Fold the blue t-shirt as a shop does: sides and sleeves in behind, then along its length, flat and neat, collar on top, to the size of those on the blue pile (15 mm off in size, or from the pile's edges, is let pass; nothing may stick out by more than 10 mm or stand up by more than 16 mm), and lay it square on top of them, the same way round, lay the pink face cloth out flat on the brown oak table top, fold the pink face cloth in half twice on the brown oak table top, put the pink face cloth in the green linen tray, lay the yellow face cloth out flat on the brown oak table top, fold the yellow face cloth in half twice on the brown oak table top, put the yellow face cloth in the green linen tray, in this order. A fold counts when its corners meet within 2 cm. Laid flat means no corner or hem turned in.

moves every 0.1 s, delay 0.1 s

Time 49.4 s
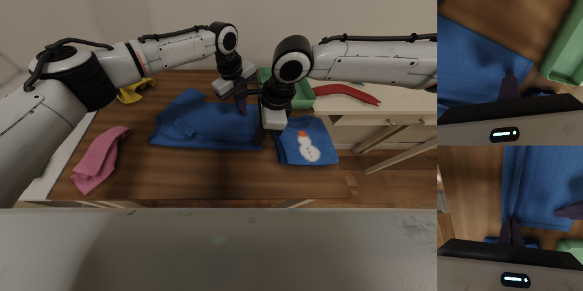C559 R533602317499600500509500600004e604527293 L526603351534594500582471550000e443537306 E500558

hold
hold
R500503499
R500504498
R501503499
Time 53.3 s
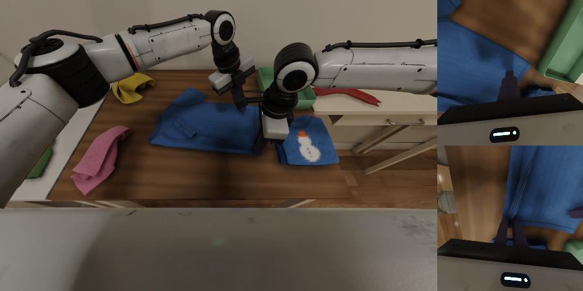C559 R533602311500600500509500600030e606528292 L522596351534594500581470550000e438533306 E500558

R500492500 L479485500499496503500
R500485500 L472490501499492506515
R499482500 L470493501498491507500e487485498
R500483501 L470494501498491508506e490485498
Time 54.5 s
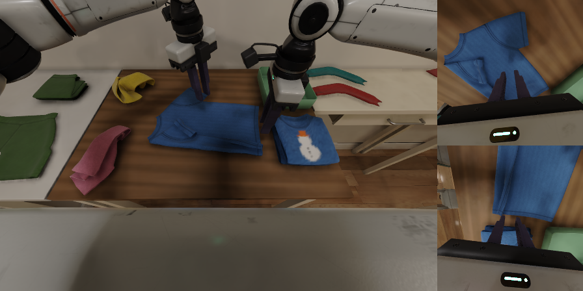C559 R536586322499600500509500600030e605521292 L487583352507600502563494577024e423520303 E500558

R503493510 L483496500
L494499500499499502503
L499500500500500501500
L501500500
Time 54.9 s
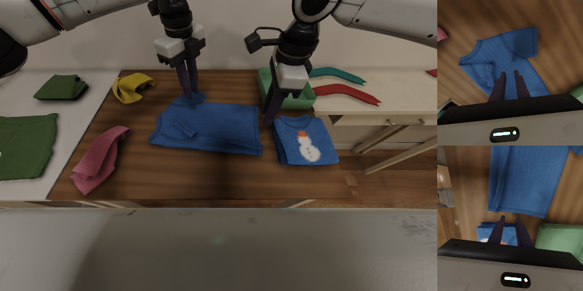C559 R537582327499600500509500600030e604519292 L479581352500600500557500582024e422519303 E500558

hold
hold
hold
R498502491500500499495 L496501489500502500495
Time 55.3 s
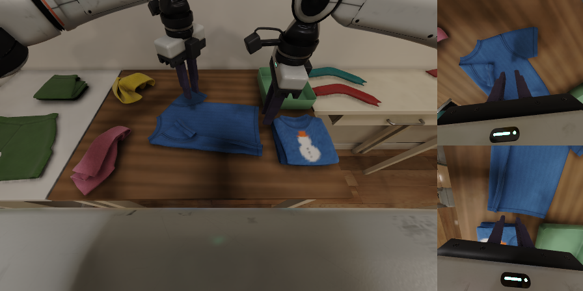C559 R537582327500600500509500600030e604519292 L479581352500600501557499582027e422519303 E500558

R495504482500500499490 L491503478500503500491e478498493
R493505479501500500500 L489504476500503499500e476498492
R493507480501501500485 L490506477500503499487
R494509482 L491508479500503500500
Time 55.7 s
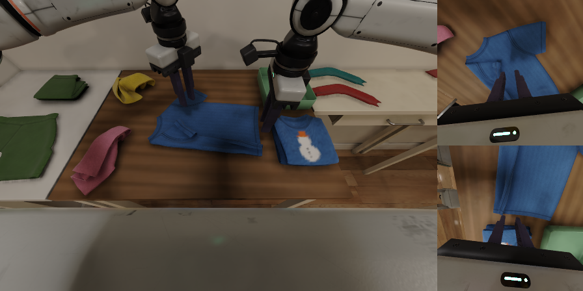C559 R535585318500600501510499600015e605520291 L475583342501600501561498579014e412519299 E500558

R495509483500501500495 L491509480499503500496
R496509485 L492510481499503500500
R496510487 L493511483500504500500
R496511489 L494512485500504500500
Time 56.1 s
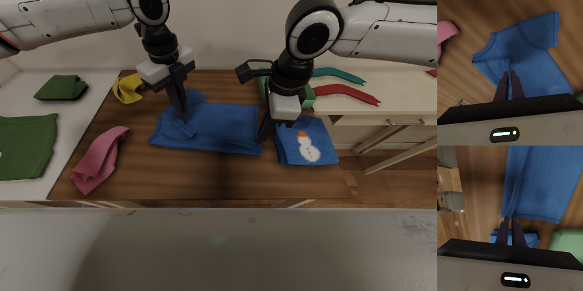C559 R533589312500600502511498599009e605521291 L472587335501600501564498577009e406520297 E500558

R497512490500501500491 L494513485500503500491
R498512492501501500500 L494513487500503500500
R498512493 L495514489500503499500
R499514495e499503501 L496515490e494504496
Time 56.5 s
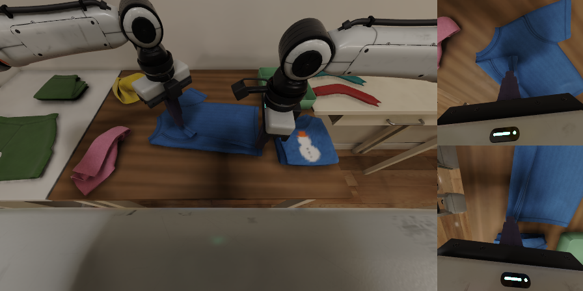C559 R532594308500600503511497599000e605523292 L469593328502600502568497573000e401523295 E500558

R499516496 L496516491500501500500
R499516497 L497519492
R500517497 L497520494
R500511499 L498513497
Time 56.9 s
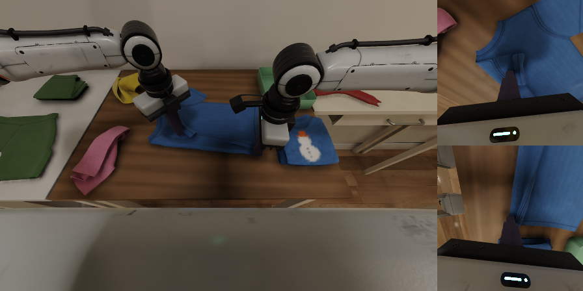C559 R531601306501600502511497599000e605526292 L467600325502600502569497572000e398526293 E500558

hold
hold
hold
R500501500 L500500500
R500502500 L500501500
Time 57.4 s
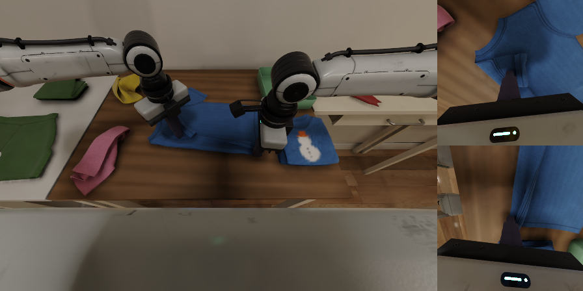C559 R531603306500600502511498599000e605527292 L467602324502600502569497572000e397527293 E500558

R500503500 L500502500
R500503500
R500503500 L500501500
R500503500 L500502500
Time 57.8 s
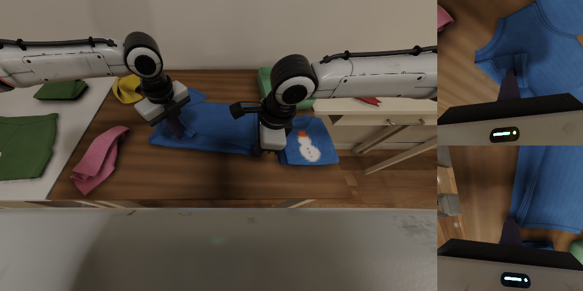C559 R531604306500600503511497599000e605528293 L467603324502600502569497572000e397528293 E500558

R500504500 L500503500
R500504500
R500504500 L500502500
hold
L500501500
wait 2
R500504500499500500510 L500501500499500500510
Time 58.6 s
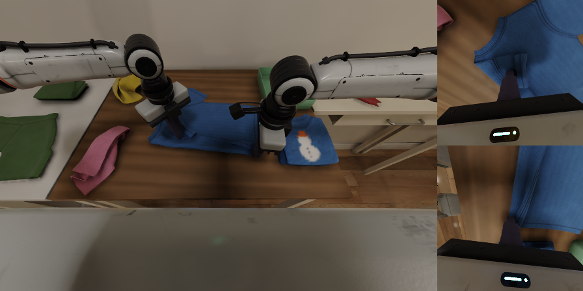C559 R531604306501600503511497599000e605528293 L467604324502600502569497572000e397528293 E500558

R500503501499500500508 L500501501499500500508
hold
hold
R501503501 L501501500500500500503
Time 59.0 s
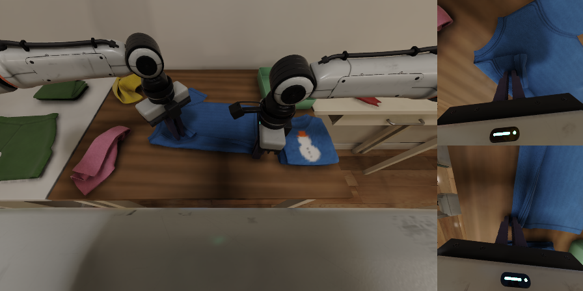C559 R531604307501600502511498599010e605528293 L467604324502600501569498572007e398528293 E500558

R501504502500500500504 L502502502
R501503502500500500510 L503502503500501500513
R501503503 L503502503
R501504504499501500515 L502502503500500500511
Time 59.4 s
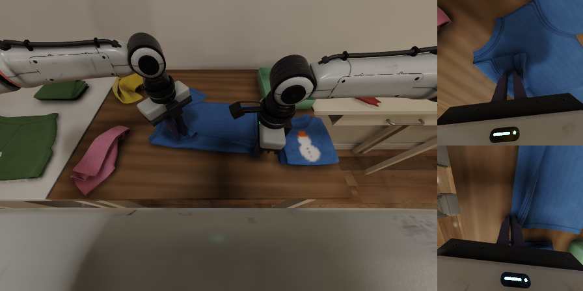C559 R531604307501600503511497599009e605528293 L468604325502600502570497572019e399528294 E500558

R501503504 L502502503
R501503503500500500505 L502502503500500500507
R501503503 L503502503
R501503503499500500506 L502503503500500500506
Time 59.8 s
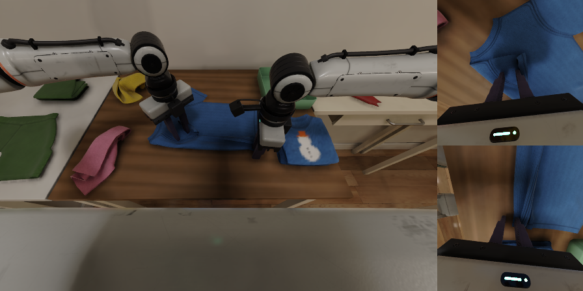C559 R532604308501600503512497599025e605528293 L469604326502600501570498572032e400528294 E500558

R501504504 L502503504
R501503504500500500505 L502502503500500500507
R501503504 L503502504
R501504504 L502503503
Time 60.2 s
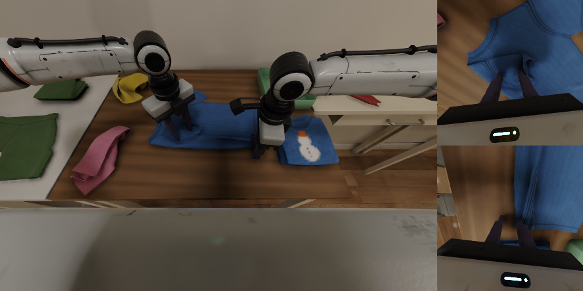C559 R532604310501600503512497599035e605528293 L470604328502600501570498572044e401528295 E500558

R501503503 L502502503
R501503502
L501502502
hold
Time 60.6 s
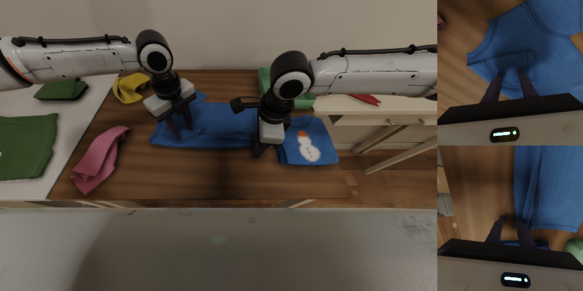C559 R532604311501600503512497599035e605528293 L471604328502600501570498572044e402528296 E500558

hold
L501490501501500499497
L502480502501501499490
L507479506500502497490
L514484510500503496489
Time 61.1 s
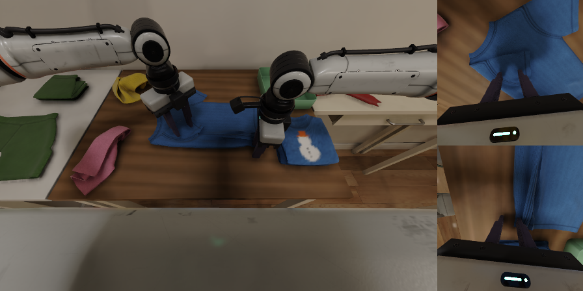C559 R532604311501600503512497599035e605528293 L472598329503600502570496571044e402527295 E500558

L522488515501504495500
L528490518501504495495
L532492520501504495500
L534494520501504495496e526498511
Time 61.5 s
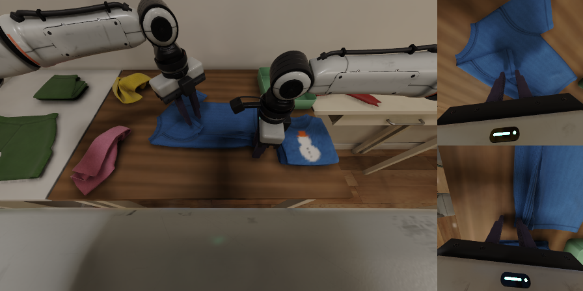C559 R532604311501600503512497599035e605528293 L482593335510599502574491567028e407526298 E500558

L534497518501503495500
L533498516501503494495
L532499513501504494500
L532501511501504495495
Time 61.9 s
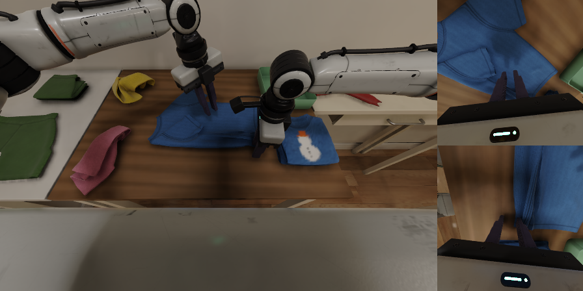C559 R532604311501600503512497599035e605528293 L497591343519598502576484563019e419526303 E500558

L534503510501503495500
L535503511501503494496
L535504510501504494500e525506504
L535506509501504495497e526505503
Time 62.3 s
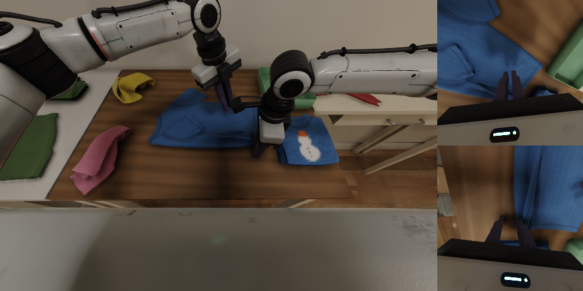C559 R532604311501600503512497599035e605528293 L512592347526596501578478558010e430530305 E500558

R501503500499500500500 L533507508502504495500e524505502
L531508507502503495495
L527509505501503495500
L523511503501503495500
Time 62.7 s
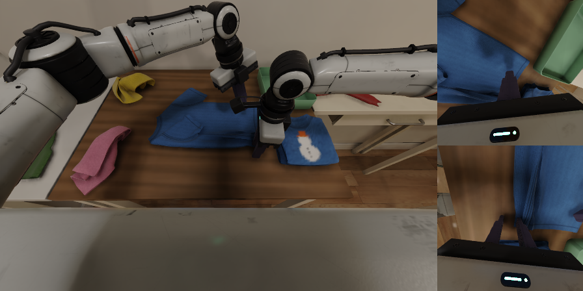C559 R532604311501600503512497599035e605528293 L527596351534594501580471552000e444533306 E500558

L518517502501502496500
L513521502
L507515501
L502505500
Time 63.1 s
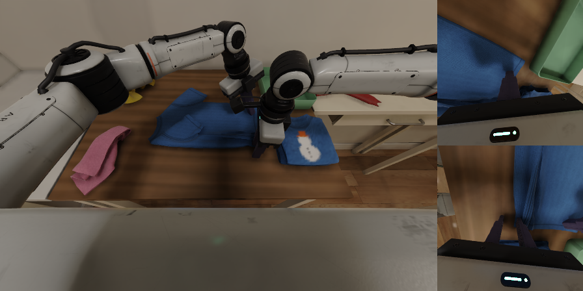C559 R532604311501600503512497599035e605528293 L533603351537593500580468551000e448538306 E500558

L500501500
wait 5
L500502500
hold
R500504500
hold
R501503499
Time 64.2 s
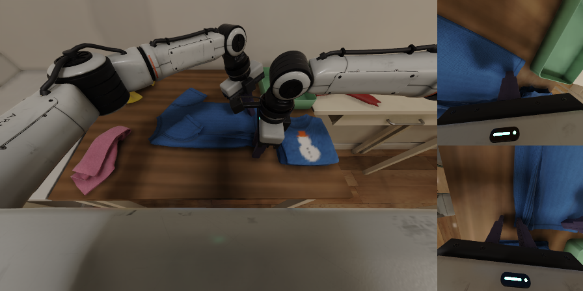C559 R532604311501600503512497599035e604528293 L533603351538593501580467551000e448539306 E500558

R500503497
R500503495 L501502500
R500503493
R500504493
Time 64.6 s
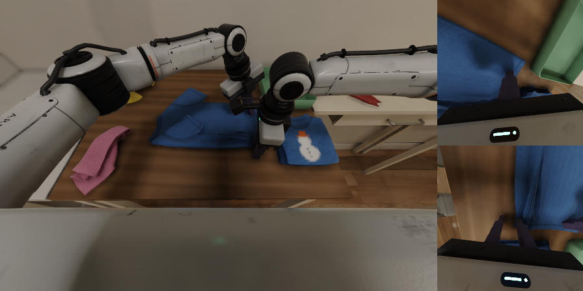C559 R532604309501600504512496599036e605528293 L534603351538593501580467551000e448539306 E500558

R500504494 L500502500
R500503493
R500504493
R500504493
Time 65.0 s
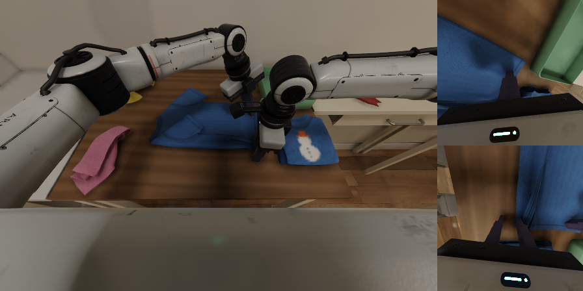C559 R531604307501600504512496599036e605528293 L533603351538593501580467551000e448539306 E500558

R500503493
R500503492
R500504493
R500504493
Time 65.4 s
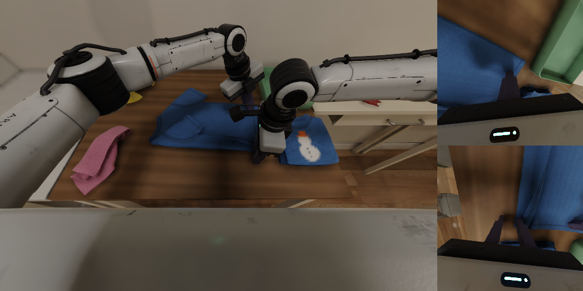C559 R531604305501600504512496599036e605528293 L533603351538593501580467551000e448539306 E500558

R500503492
R500503492
R500503493
R500503495
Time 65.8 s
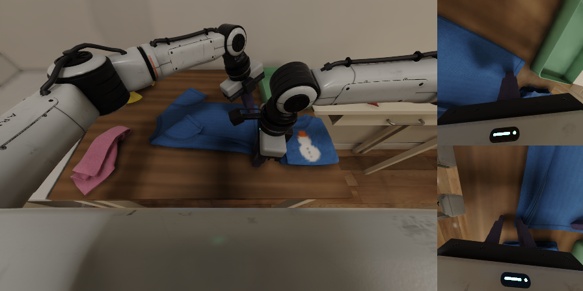C559 R531604303501600504512496599036e605528293 L533603351538593501580467551000e448539306 E500558

R500503496
hold
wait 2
R500501498
R500498498
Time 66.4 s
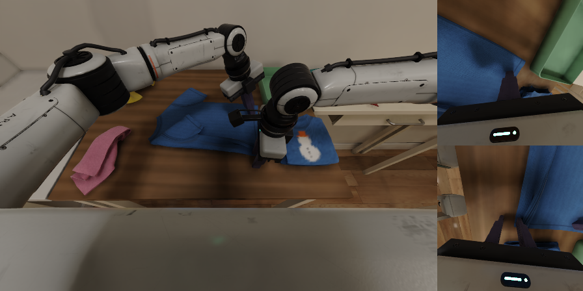C559 R531604302501600504512496599036e605528293 L533603351538593501580467551000e448539306 E500558

R500496499
R500495501499500500491
R500496503500500500500
R500498505501500500482
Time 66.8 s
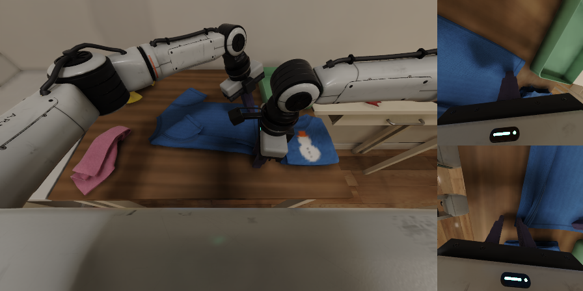C559 R531602302501600503512497599036e605528293 L533603351538593501580467551000e448539305 E500558

R500500506502500500500
R500500506502500500486
R500500505
R500500506501500500492
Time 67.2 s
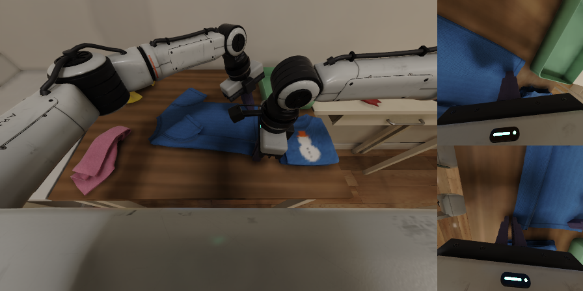C559 R531602304501600505512495599008e605527293 L533603351538593501580467551000e448539305 E500558

R500500506502500500500
R500501506502500500500
R501502505
R501502505
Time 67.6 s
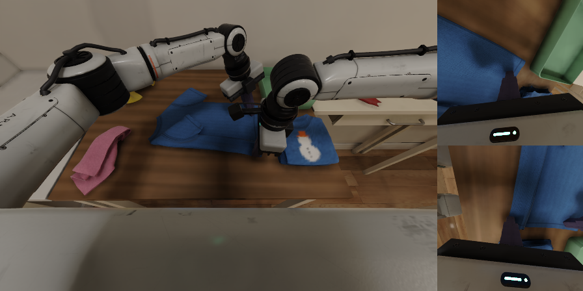C559 R531602307501600507512493599000e605528293 L533603351538593501580467551000e448539305 E500558

R500503503
R500504501
R500504500
R501503500
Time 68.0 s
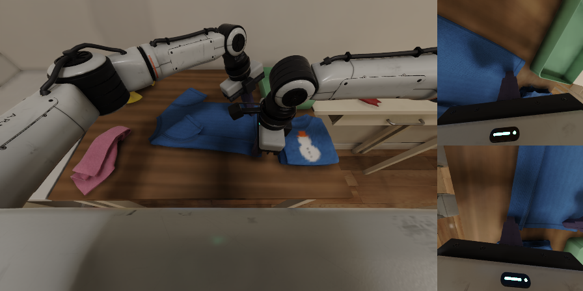C559 R531603308501600507512493599000e605528293 L533603351538593501580467551000e448539305 E500558

hold
R500501500
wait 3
R500502500
hold
R500502500
hold
R500503500
hold
hold
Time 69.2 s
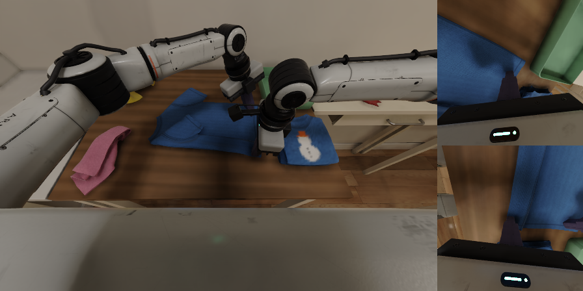C559 R531604308501600508512492599000e604529293 L533603351538593501580467551000e448539306 E500558

R500503500500500500510
R501503501500500500508
hold
R500502501
R500502500499500500497
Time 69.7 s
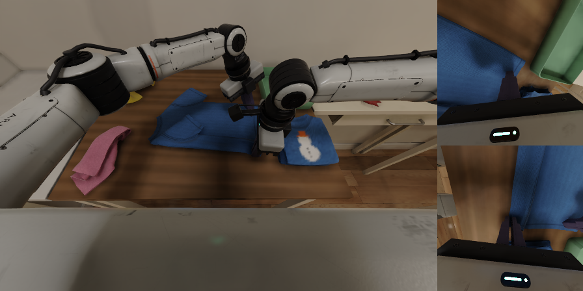C559 R531604308501600508512492599006e605529293 L533603351538593501580467551000e448539306 E500558

hold
R500502500500500500508
hold
hold
